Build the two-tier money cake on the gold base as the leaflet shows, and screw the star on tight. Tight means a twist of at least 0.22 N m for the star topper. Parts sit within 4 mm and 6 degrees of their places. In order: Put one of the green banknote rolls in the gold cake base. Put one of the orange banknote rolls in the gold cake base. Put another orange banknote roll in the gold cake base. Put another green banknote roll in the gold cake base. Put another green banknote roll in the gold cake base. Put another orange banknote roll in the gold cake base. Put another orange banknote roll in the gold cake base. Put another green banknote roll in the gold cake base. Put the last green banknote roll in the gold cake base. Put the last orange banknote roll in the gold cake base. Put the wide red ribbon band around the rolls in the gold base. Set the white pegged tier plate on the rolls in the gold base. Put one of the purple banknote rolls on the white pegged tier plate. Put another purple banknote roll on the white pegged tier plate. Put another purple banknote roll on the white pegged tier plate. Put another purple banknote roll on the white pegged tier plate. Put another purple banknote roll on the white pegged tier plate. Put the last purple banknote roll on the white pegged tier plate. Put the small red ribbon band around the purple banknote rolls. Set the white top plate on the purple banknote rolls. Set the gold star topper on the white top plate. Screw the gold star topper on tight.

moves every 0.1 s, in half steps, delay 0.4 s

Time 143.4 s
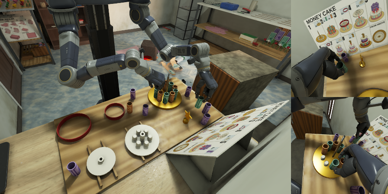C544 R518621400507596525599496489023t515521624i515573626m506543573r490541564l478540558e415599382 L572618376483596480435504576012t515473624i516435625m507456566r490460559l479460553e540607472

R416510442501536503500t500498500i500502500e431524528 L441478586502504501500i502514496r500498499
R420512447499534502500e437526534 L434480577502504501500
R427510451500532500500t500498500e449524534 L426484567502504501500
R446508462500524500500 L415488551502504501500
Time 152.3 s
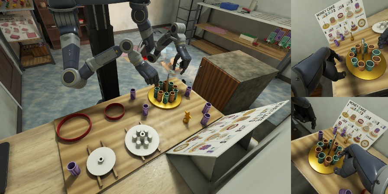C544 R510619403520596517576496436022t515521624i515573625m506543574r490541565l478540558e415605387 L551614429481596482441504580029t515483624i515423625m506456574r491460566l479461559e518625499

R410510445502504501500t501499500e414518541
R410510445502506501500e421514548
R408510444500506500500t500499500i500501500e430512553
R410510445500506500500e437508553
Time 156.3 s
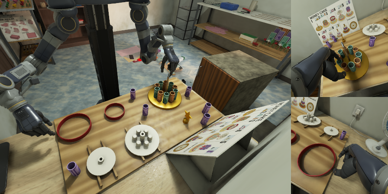C544 R401633334527595516559497419028t515517624i515577625m506543574r490541566l478539560e351607417 L533615423481596481441504580029t515483624i515423625m506456574r491460566l479461559e508628497

L411516443499500502500e540490466
L414518438e549486450
L416518437e544482436
L415516436e532478424
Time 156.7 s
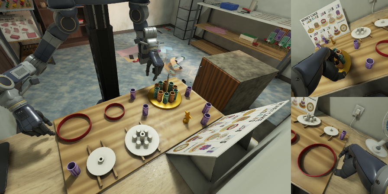C544 R401633333527595516559496419028t515517624i515577625m506543574r490541566l478539560e351607417 L508618414480596481441504581029t515483624i515423625m506456574r491460566l479461559e501630496

L415516436498500503500e518476420
L415516436e505476419
L416516437e493472419
L416516437496500502500e482470421
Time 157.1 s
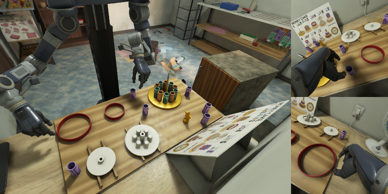C544 R401633333527595516559497419028t515517624i515577625m506543574r490541566l478539560e351607417 L489622400480596481441504581029t515484624i515423625m506456574r491460566l479461559e511627485

L415516436
L415516436
L415516436
L416516437
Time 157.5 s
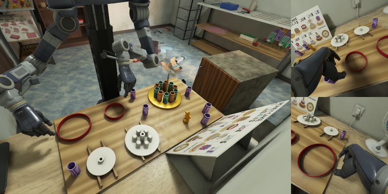C544 R401633333527595516559497419028t515517624i515577625m506543574r490541566l478539560e351607417 L470625385479596480441504581029t515484624i515423625m506456574r491460566l479461559e512621466

L422516440498500503500e450460444
L428514445
L446510458
L466506475
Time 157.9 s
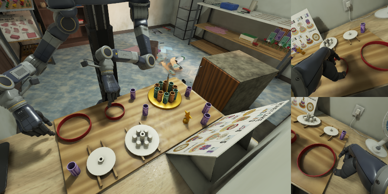C544 R401633333527595516559496419028t515517624i515577625m506543574r490541566l478539560e351607417 L450629371479596479441505581029t515484624i515423625m506456574r491460566l479461559e504614450

L486502489
L499500497
hold
hold
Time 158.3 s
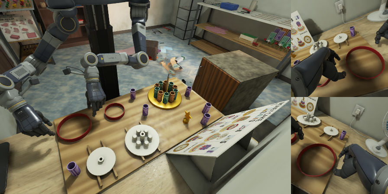C544 R401633333527595516559497419028t515517624i515577625m506543574r490541566l478539560e351607417 L437632360478595479441505580029t515484624i515423625m506456574r491460566l479461559e493606440

hold
hold
hold
L502498504
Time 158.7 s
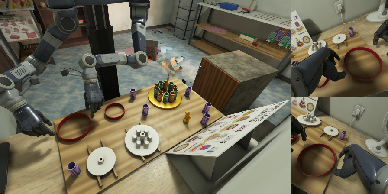C544 R401633333527595516559496419028t515517624i515577625m506543574r490541566l478539560e351607417 L435633358478595478441504580029t515484624i515423625m506456574r491460566l479461559e491605439

L504498505
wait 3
R502504501 L502506501
R502510501 L502512501
R504522500498500499500 L501522498
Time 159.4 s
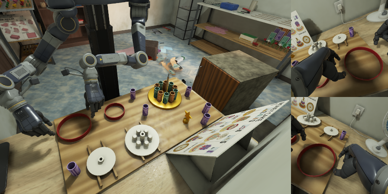C544 R401633333527595516559496419028t515517624i515577625m506543574r490541566l478539560e351607417 L436633359478595478441504580029t515484624i515423625m506456574r491460566l479461559e492605439

R505530499 L502530497
R506534501 L499534497
R507532504 L495532497
R507522507 L493524496
R508512510 L493512496
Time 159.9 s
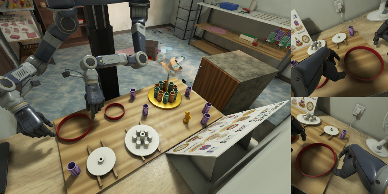C544 R401636333527595515559496419028t515517624i515577625m506543574r490541566l478539560e352608417 L436635358478595479441504580029t515484624i515423625m506456574r491460566l479461559e492606440

R509504508 L493504496
R507498507 L494498499
R506488506i500501500 L497486501
R506476506e490488494 L501474503499502502500
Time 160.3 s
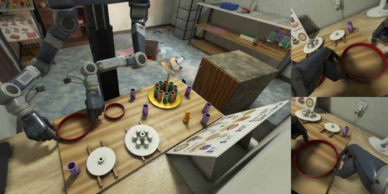C544 R403642333528595515559496419028t515517624i515577625m506543574r490541566l478539560e355611419 L435643357478595479441504581029t515484624i515423625m506456574r491460566l479461559e490607441

R515458509 L510458506
R529448518t502499501 L524448515e524494496
R552448530i500499500 L547448526500500500500t503500500
R572454539 L567454536
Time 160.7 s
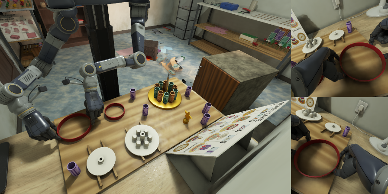C544 R403642334527595515559496419029t514517624i515577625m506543574r490541566l478539560e355612420 L434642356478595479441504580029t513484624i515423625m506456574r491460566l479461559e489606440

R585460545t502500500 L579460543
R588462547i501499500e508502486 L583462544
R587462549t503500500e508498479 L583464544t504499501
R587462549e512498472 L582464546
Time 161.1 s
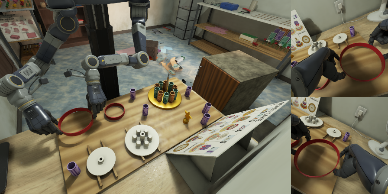C544 R409633337527595515559496419030t514516625i515578625m506543574r490541566l478539560e353609419 L439633359477595478441504581029t513484624i515423625m506456574r491460566l479461559e495606440

R589462550e517496464 L584464547
R590462548 L585464545i501500500
R590464548 L585464545t504499500e540510538
R589464550 L584462547e538506537
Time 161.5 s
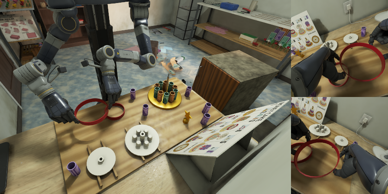C544 R427625346527595515559496419030t514516625i515578625m506543574r490541566l478539560e355610416 L457625368477595478441504581030t514484624i515423625m506456574r491460566l479461559e506612449

R589462550t503501500 L584464547e534506537
R589462550 L584464547
R589462550i501498500 L584464547
R589464550 L584464547i500501500
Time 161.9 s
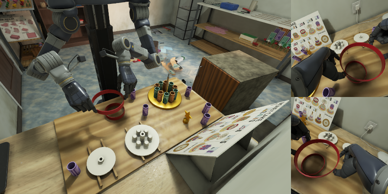C544 R445617355527595515559496419030t514516625i515578625m506543574r490541566l478539560e360609407 L475617378477595478441504581029t514484625i515422625m506456574r491460566l479461559e515615458

R589464550500500500500e573464430 L583464544
R588462551e581458432 L583464544t504499499
R589462550t504501499e589458442 L582462546
R589464550e595460452 L582462546
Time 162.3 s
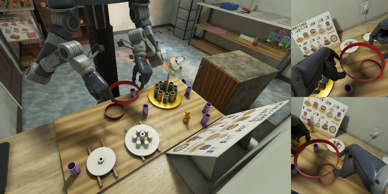C544 R461611364527595515559496419030t515516625i515578625m506543574r490541566l478539560e370605394 L491610386477595478441504581029t515484625i515422625m506456574r491460566l479461559e521617466

R588466551e599460464 L584466547
R589470550t503501500e600462474 L584472547
R591478551e600466486 L584480547
R589490550t503501501e596470496 L584490547i501501501
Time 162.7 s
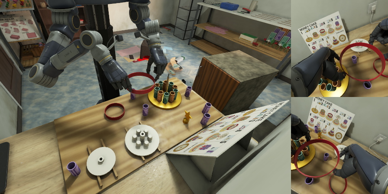C544 R479603373527595514558496419029t515516625i515577625m506543574r490541566l478539560e386597380 L510603395477595478441504581029t515484624i515423625m506456574r491460566l479461559e527617473

R583504548 L579504543t505498501
R573518542 L569520537
R555534533 L549536527
R535550524 L529550518
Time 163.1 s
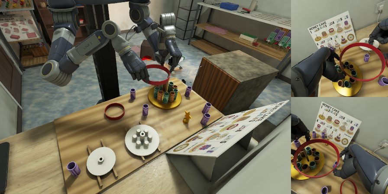C544 R501596384527595515559496419030t515516624i515577625m506543574r490541566l478539560e408589374 L531596406477595478441504581029t515484624i515423625m506456574r491460566l479461559e532615479

R518560513e499526513 L511560509i500502499
R507562507 L501564503
R501562505 L497564501
R501558505 L495558501
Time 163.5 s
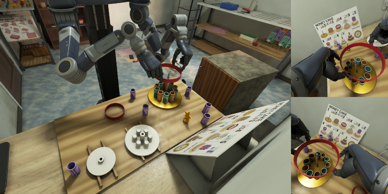C544 R516600392526595515559496419030t515516624i515577625m506543574r490541566l478539560e422587377 L546600415477595478441504581029t515484625i515422626m506456574r491460566l479461559e531618487

R500542504i500498500 L493544500t504498500i500501500
R500528504 L496528500
L496514500
R500504504t503502500 Li500501500
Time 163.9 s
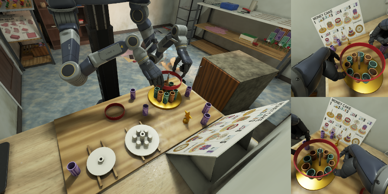C544 R518614394527595515559496419030t515516625i515577625m506543574r490541566l478539560e420594380 L549613416477595478441504581029t515484625i515423625m506456574r491460566l479461559e520624492

hold
hold
hold
R500502504 L493504500
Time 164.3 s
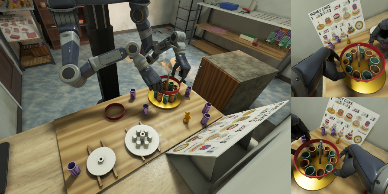C544 R518620394527595515559496419030t515516625i515577625m506543574r490541566l478539560e418597382 L549620416477595479441504581029t515484625i515423625m506456574r491460566l479461559e514627494

R500508504 L493508500
R498514503e496502500 L493514500i501500500
R498520503 L493520500t504498499
R500518504 L493520500
R500512504i501497500 L494514499
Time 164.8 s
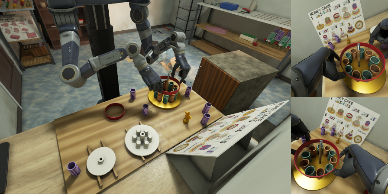C544 R518621394527595515559496419029t515516625i515577625m506543574r490541566l478539560e418598382 L549621416477595479441504581029t515484625i515423625m506456574r491460566l479461559e513627494

R500506504t502501500 L496506500
hold
Li500501500
Lt503499501
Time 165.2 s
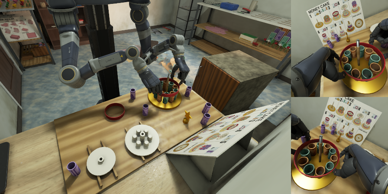C544 R518625394527595514559496419029t515516625i515577625m506543574r490541566l478539560e416599382 L548625416477595478441504581029t515483624i515422625m506456574r491460566l479461559e510628495

hold
hold
R502506504 L496510500
R502520504 L496522500
R500536504 L493538500
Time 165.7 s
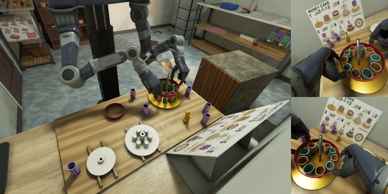C544 R518626394527595515558496419029t515516625i515577625m506543574r490541566l478539560e416600383 L548626416477595478441504581029t515484624i515423625m506456574r491460566l479461559e509628495

R500548504t503502499 L493548500i500501500
R500548504e489514510 L494548499
R500540504i501498500 L496540500
R501526503 L496526500
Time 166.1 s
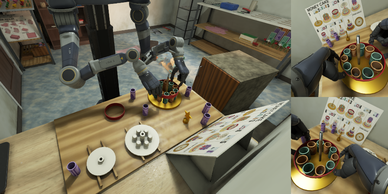C544 R518629394527595514559496419029t515516624i515577625m506543574r490541566l478539560e416601383 L548629416477595478441504581029t515484625i515423625m506456574r491460566l479461559e507629495

R500514504t503497501i501502500 L496516500t504503500i500497500
Rt503496501i501503500 L497506501t504504500i500496500
R497500501t502495501i500504500 L498500503t504504500i500495500
R494500499i500503500 L501500505t503504500
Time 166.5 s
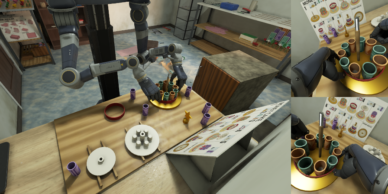C544 R518639394527595515558496419029t515516624i515577626m506543574r490541566l478539560e413604386 L548638416477595479441504581029t515484625i515423625m506456574r491460566l479461559e500630497

R490498496t501497500i500502500 L506498506i500499500
R490486494t500499500 L509488508
R488476493t498500500i499500500 L510476511t498498500i500501500
R489474487500498500500t498501500 L512472512t497494500i500505500m500500498r500500499l500500499
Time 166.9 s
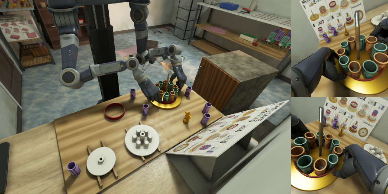C544 R517640393527595515559496419035t516512625i516581626m506543574r490541566l478539560e413605386 L548640416477595478441504581035t517488625i515418625m506456574r491460566l479461559e499630497

R490474478501496498500t499500500 L516472512t497496500i500503500m500500501r499500500l500500501
R487462459501494498500t500505500i501495500m500500499r500500499l501501499 L530462520t499497500i501503500m500500499l500499500e546490502
R483448443502492497500t499502500i500498500m501500500r500499500l501500500 L541450529t500496500i501504500m500500498r500500498l500499498
R482442430502490497500t500504500i501496500m500500499r500500499l500500499e469462470 L545442534t500499500i500502500m500500501r501500500l501500500
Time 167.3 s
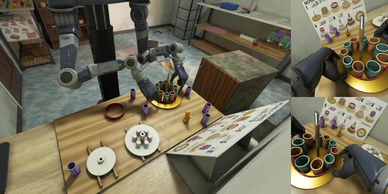C544 R515637392527595515559496419037t516511625i515582625m506543574r490541566l478539560e411605386 L551637418477595478441504581036t517488625i515418625m506456574r491460566l479461559e500630497

R478446425502488497500t500501500i499500500m500500501r500499500l500500501e467460470 L543444533t500496499i500505499m500500499r500500499l500500499
R474462416504488498500 L534456525t500498500i500502500m500500501r500500501l500501501
R473482411505488496500i500499500 L520472517t500499500i499500500m500500501l500500501
R473498406503488495500t500501500i500499500 L509486508r500500501
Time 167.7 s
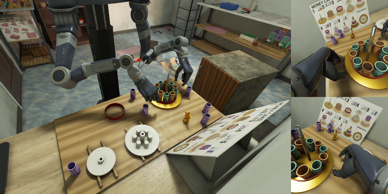C544 R513628382528594517563496422033t515514625i515579625m506543574r490540566l479539559e407601382 L558628423477595478441505581028t515483625i516423625m506456572r490460565l478460558e509628497

R471508402503486495500r500501500 Li500499500
R472512401503486495500t500505499i500495499m500500498r500501499l500500498
R472512403503486495500t500503500i500498500m500500499r500501500l500500499
R474512409504486498500t500504500i501496500
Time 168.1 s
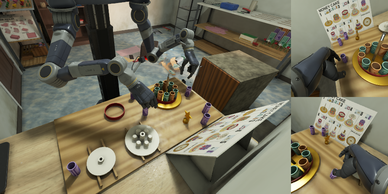C544 R508621363528593523570496428031t515515625i515578626m506543575r490540566l479539560e399594377 L564620427477595478441504581025t515481624i515425625m506457574r490460566l479461559e519625497

R476510417502488497500t500499500i500501500m500500501
R482506442502492497500t499500500
R487504464501494498500e514486492
R493502484
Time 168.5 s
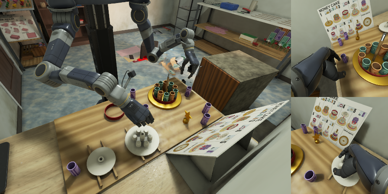C544 R502624342528591529577496436026t515518624i515575625m506543573r490540566l478539559e396592376 L565620427477595478441504581026t515482624i515425625m506457574r490460566l479461560e519625497

R498500496
hold
hold
hold
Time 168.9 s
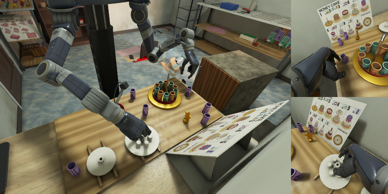C544 R499626330528590532581496441026t515518624i515576625m506543574r490541566l478539559e400589374 L565620427477595478441504581026t515482624i515425625m506457574r490460566l479461560e519625497

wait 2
R497498501 L497498501
hold
L497500501
R496500502
hold
Rt500501500
R499502502t500505499i500496500m500500499r500500499
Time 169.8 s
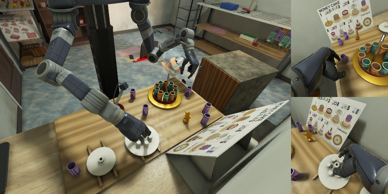C544 R499626330528591532580496441026t515519624i515576625m506543574r490541566l478539559e401589374 L564619427477595478441504581026t515482624i515425625m506457574r490460566l479461560e519625497

R502508501t500503500i500497500m500501500r500499500
R502518501t501506499i501495499
R502524501t501513498i501488498m500500497r500500498l501500498
R499526502t500501500i500499500m500500501r500501500l501500500
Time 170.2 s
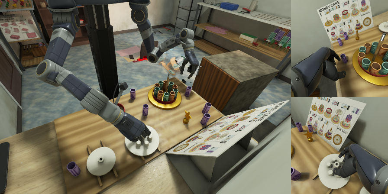C544 R499626330528591532580496441026t515519624i515576625m506543574r490541566l478539559e400589374 L564620427477595478441504581026t515482624i515425625m506457574r490460566l479461560e519625497

R499524502t500506499i500493499m500500499r500501499l500500499
R499516502t500494501i499503501m500500502r500500502l500500502
R499510502t500502500i500498500r500500501l500500501
Rt500499501i499501501
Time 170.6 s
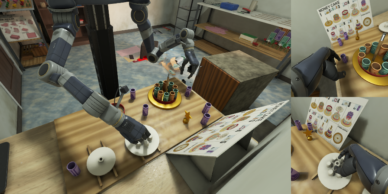C544 R499630329528591532581496441012t515529623i516567624m506544572r490540565l479539558e401590375 L564620427477595478441504581026t515482624i515425625m506457574r490460566l479461560e519625497

R499502502t500503501i500498501
Rt500503501
Rt500504500i500496500
Rt500505500i500495500
